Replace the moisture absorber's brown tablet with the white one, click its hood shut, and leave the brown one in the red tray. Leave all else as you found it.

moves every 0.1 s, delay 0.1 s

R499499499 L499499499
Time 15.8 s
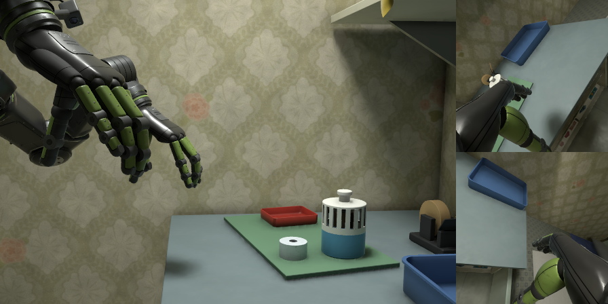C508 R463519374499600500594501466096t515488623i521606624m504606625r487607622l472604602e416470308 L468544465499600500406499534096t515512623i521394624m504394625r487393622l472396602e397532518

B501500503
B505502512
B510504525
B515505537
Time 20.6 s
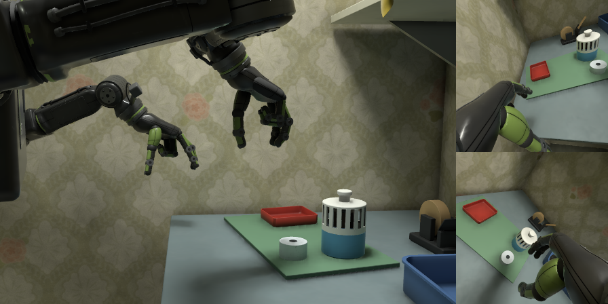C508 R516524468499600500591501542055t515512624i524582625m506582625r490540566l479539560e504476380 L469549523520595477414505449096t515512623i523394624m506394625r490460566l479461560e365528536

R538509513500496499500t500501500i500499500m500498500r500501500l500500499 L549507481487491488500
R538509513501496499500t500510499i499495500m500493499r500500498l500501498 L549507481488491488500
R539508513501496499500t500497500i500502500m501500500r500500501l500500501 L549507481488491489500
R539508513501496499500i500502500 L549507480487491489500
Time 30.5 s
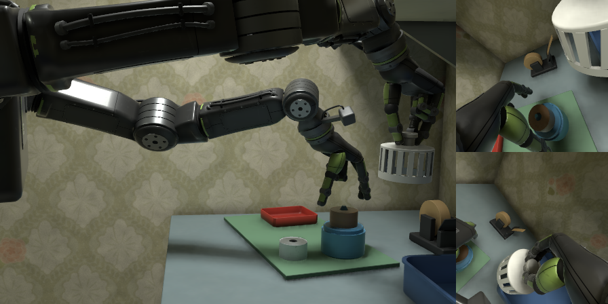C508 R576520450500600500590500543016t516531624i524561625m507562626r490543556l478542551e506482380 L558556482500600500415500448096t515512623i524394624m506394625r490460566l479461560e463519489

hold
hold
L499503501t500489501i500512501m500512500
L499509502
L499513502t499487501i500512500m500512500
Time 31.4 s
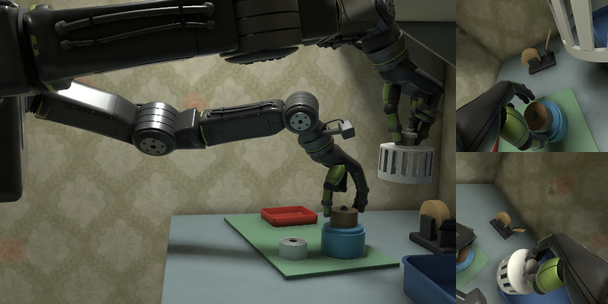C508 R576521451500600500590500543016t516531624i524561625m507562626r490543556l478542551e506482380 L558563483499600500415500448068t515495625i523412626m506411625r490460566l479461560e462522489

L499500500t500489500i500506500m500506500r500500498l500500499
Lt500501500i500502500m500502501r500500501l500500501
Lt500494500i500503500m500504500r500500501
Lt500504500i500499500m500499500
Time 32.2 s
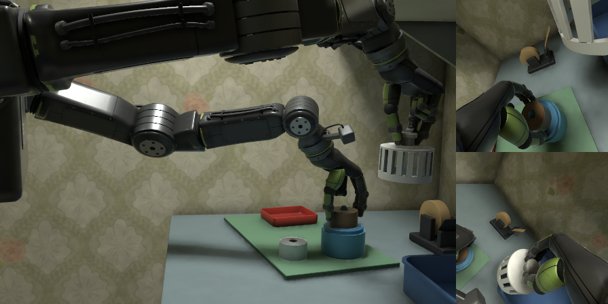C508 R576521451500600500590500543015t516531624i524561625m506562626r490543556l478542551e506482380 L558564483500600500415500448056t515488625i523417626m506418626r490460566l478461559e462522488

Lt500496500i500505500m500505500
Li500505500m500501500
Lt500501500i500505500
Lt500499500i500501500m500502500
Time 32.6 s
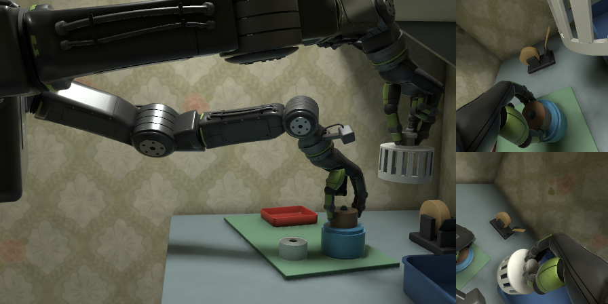C508 R576521451500600500590500543015t516531624i524561625m506562626r490543556l478542551e506482380 L558564483500600500415500448050t515486625i524422626m506420626r490460566l478461559e462522488

Lt500492499i500503499m500505499r500500499l501500499
Lt501484498i500506499m500508498r500500497l501500497
Lt501481497i499508499m500509498
L498496500i499508499r500500497
L498492500t501482497i499510499m500510498r500500497l501500498
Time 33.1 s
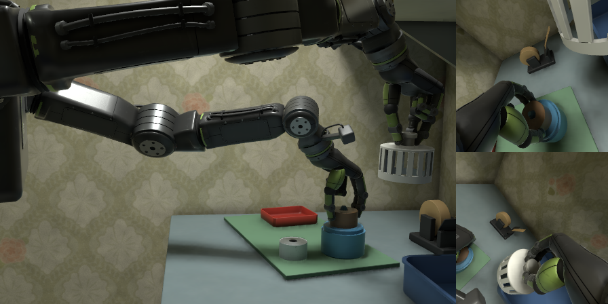C508 R576521451500600500590500543015t516531624i524561625m506562626r490543556l478542551e506482380 L558564483499600500415500448047t515484625i524423625m506422625r490460564l479461557e462522488

L498486500l501499498
L498481500r500500497l501499498
L498474502r500500497l500500498
L497467504
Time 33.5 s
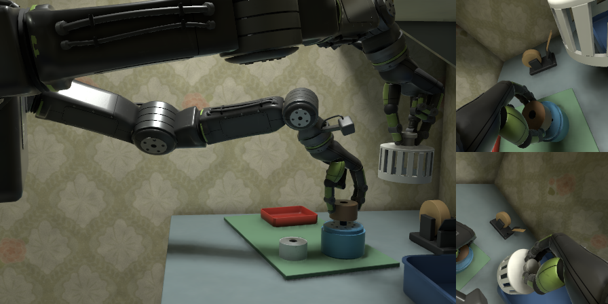C508 R576521451500600500590500543015t516531624i524561625m506562626r490543556l478542551e506482380 L558559483500600500415500448047t515484625i524423626m506422625r490460561l479460555e462521489

L493471515r500499497l500500498
L487486532
L483499545
L481504549r499499499l500499499
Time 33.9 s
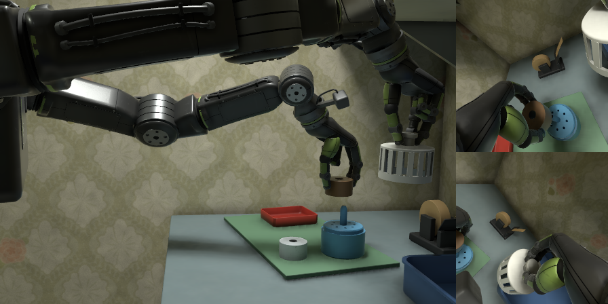C508 R576521450500600500590500543015t516531624i524561625m506562626r490543556l478542551e506482380 L555549490500600500415500448047t515484625i524423626m506422625r490459557l479460552e461518495

L481505548e481507530
L482505547e481504528
L482506547t502481497r500498499l500499499e481503525
L482506546500501499500
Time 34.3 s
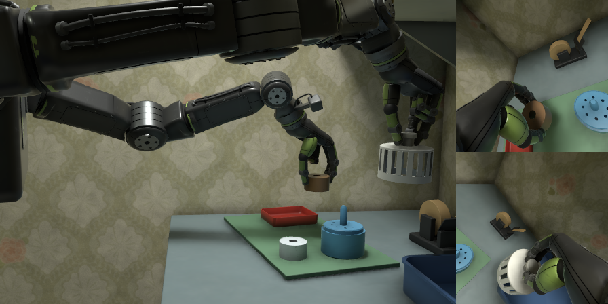C508 R575521451500600500590500543015t516531624i524561625m506562626r490543556l478542551e506483380 L548552512499600500415499448047t515484625i524423626m506422625r490458557l478459551e453522509

L482508546
L482511545
L485517538
L489526527
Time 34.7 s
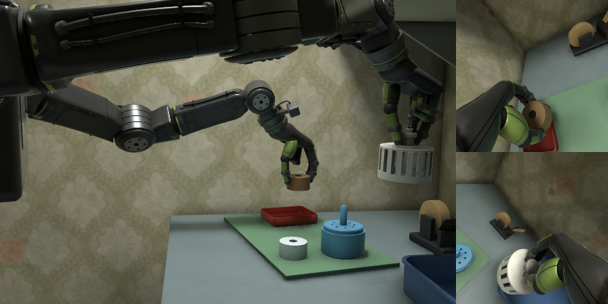C508 R575520451500600500590500543015t516531624i524561625m506562626r490543556l478542551e506482380 L541556532500600500414500449047t515484625i524423626m506422625r490457556l478458551e444524518

L494528514
L497525505
L499516500
L499506499
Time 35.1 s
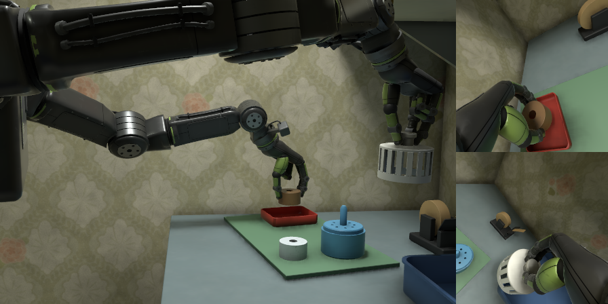C508 R575521451500600500590500543015t516531624i524561625m506562626r490543556l478542551e506482380 L538568541500600499414500449047t515484625i524423626m506422625r490457556l478458551e441528520

L499500499
hold
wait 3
L499497498
hold
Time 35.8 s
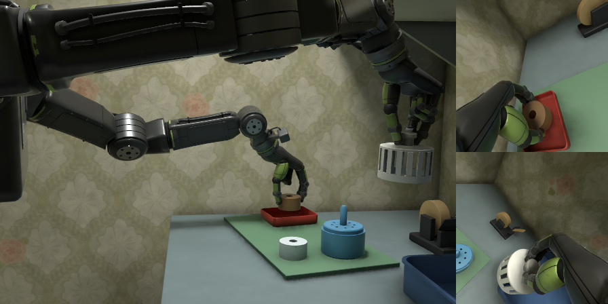C508 R575521451500600500590500543015t516531624i524561625m506562626r490543556l478542551e506482380 L538570541500600500414500449047t516484625i524423626m506422625r490457556l478458551e441529519

hold
L499498499
hold
L499499499
L498506502
L497513504
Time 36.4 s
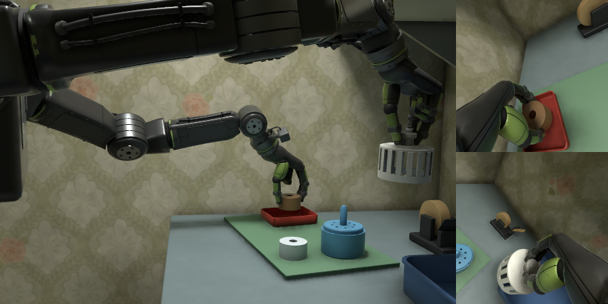C508 R575521451500600500590500543015t516531624i524561625m506562626r490543556l478542551e506482380 L538570541500600500414500449047t516484625i524423626m506422625r490457556l478458551e441529519

L498515503
L498514501
L499510499
L499506499
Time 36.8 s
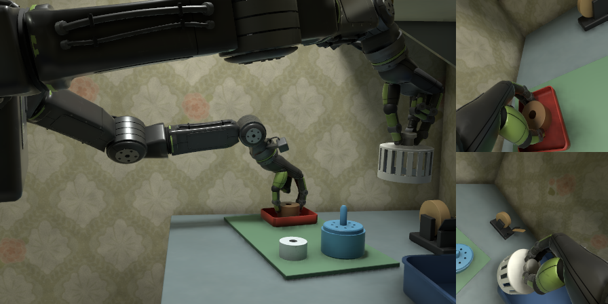C508 R575521451500600500590500543015t516531624i524561625m506562626r490543556l478542551e506482380 L537577542500600500414500449047t516484625i524423626m506422625r490457556l478458551e440531518

hold
hold
hold
hold
Lt500491499i499505499m500504499
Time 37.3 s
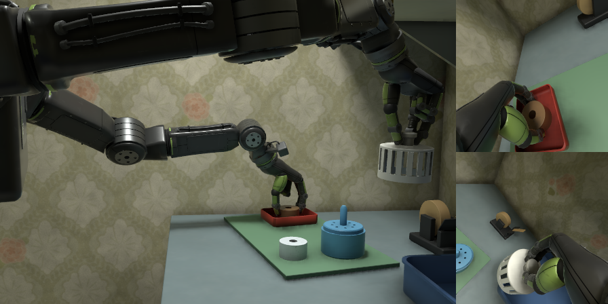C508 R575521451500600500590500543015t516531624i524561625m506562626r490543556l478542551e506482380 L537578542500600500414500449047t515485625i524423626m506422625r490457556l478458551e440531518

Lt500499500i500500501m500501500
Lt500502500i500498500m500498500
Lt500504500i500496500m500496500
Lt500510500i500489499m500490500r500501502l500501501
Lt500510500i500488500m500488500r500504504l501502505
Lt500507500i500492500m500493500r500501505l500501504
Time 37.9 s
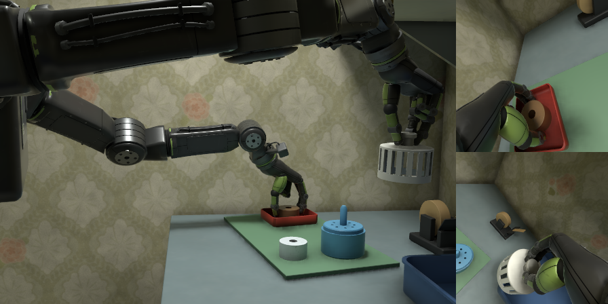C508 R575521451500600500590500543015t516531624i524561625m506562626r490543556l478542551e506483380 L537579542500600500414500449062t515492625i524415626m506415626r490457557l478459551e440531518

R499498498 Li500498500r500501503l501502504
L499494499r500499504l500501504
L499486499l501501504
L499476496t500499500r500499503
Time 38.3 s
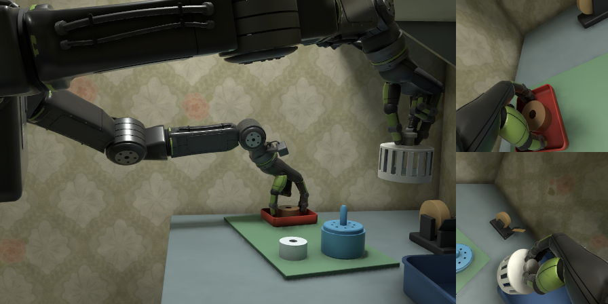C508 R576520451500600500590500543015t516531624i524561625m506562626r490543556l478542551e506482380 L537577542500600500414500449071t515496625i524411626m506410626r490459562l478461557e440531518

L498469492r500500502
Ri498490496 L497472482500498500500l500500501e500494504
L496485467500494500500r500501501
L495495456500491500500r500501501
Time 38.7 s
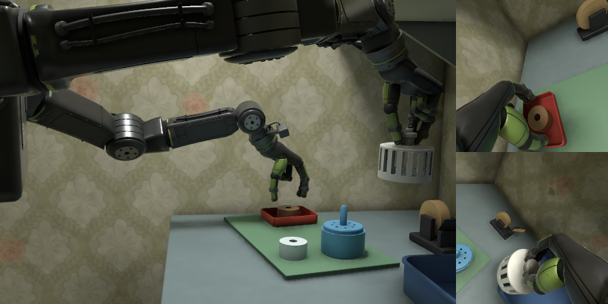C508 R575520451500600500590500543015t516531624i524560625m506562625r490543556l478542551e506483380 L537567537501600500416500446070t515496625i524411626m506410626r490459565l479461559e439529520

L495499451500491501500
L495499449500492501500
L494500450500492501500
L494500450500492500500
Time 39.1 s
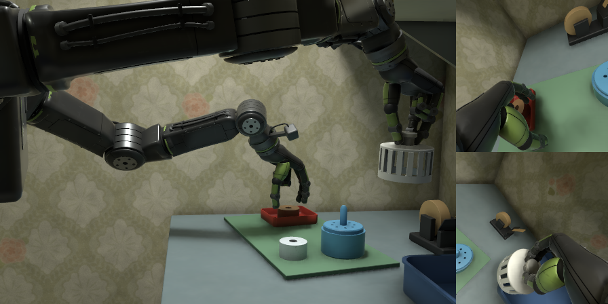C508 R576520451500600500590500543015t516531624i524560624m506562625r490543556l478542551e506483380 L535566516500600500423500436070t515496625i524411626m506410626r490460566l479461559e441534515

L494501449500492500500
L495500450500492501500e515504476
L495500450500492501500
L495500455500492501500
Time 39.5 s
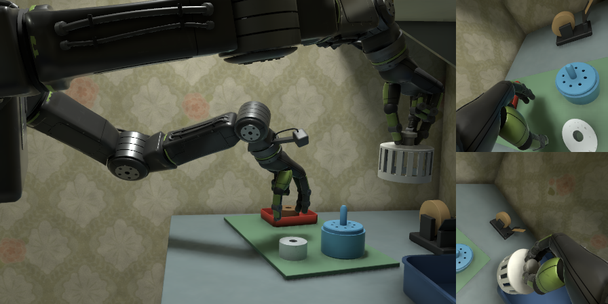C508 R576520451500600500590500543015t516531624i524560624m506562625r490543556l478542551e506483380 L532567494500600500432501427070t515496625i524411626m506410626r490460566l479461559e445538506

L495502463500492501500
L496505473500494500500
L497509480
L498509488
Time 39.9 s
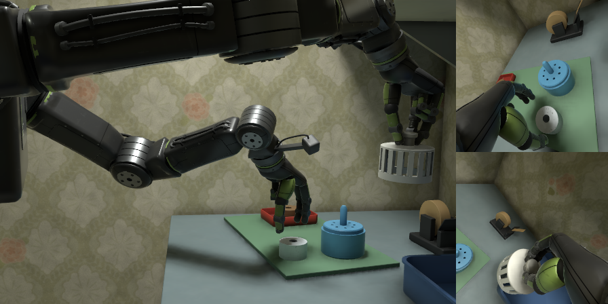C508 R576520450500600500590500543015t516531624i524560624m506562625r490543556l478542551e506483380 L531569479500600501440501420070t515496625i524411626m506410626r490460566l479461559e450540496

L499504495
L499500499
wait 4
L499499502
hold
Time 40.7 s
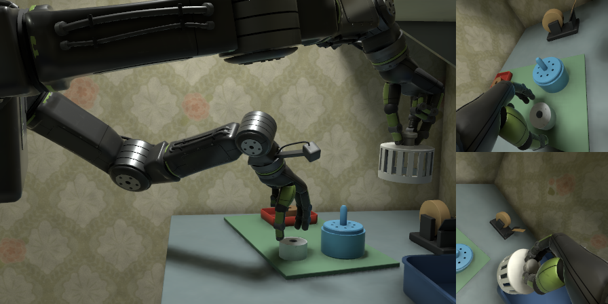C508 R576520451500600500590500543015t516531624i524560624m506562625r490543556l478542551e506483380 L531571477500600500440500420070t515496625i524411626m506410626r490460566l479461559e450541493

hold
hold
L500503500t500497500i500504500m500504500
L502508500
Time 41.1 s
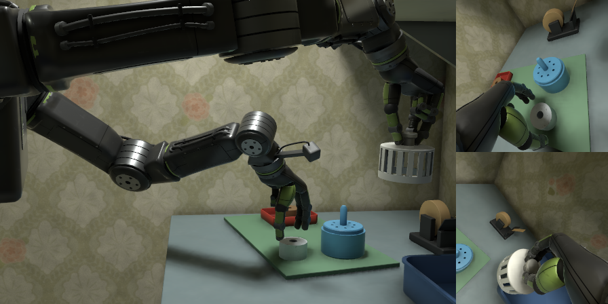C508 R576520451500600500590500543015t516531624i524560624m506562625r490543556l478542551e506483380 L531571477500600500440500420070t515496625i524411626m506410626r490460566l479461559e450541494

L502511500t500497500m500504500
L501512500t500496500
L499511500t500499500
L499507500t500495500i499503500m500503500
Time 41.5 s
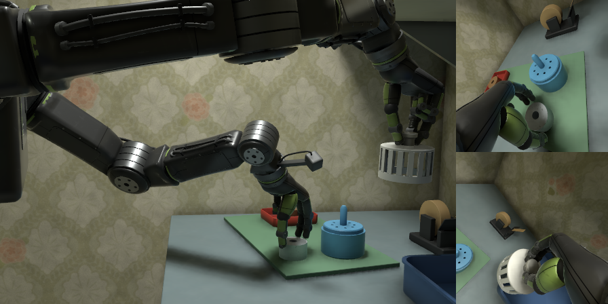C508 R576520450500600500590500543015t516531624i524560624m506562625r490543556l478542551e506483380 L532576477500600500440500420063t515492625i524414626m506414626r490460566l479461559e449542492

L499503500t499500500i499500500m500500499
Lm500499500
Rt502520493 L499499500i500499500
hold
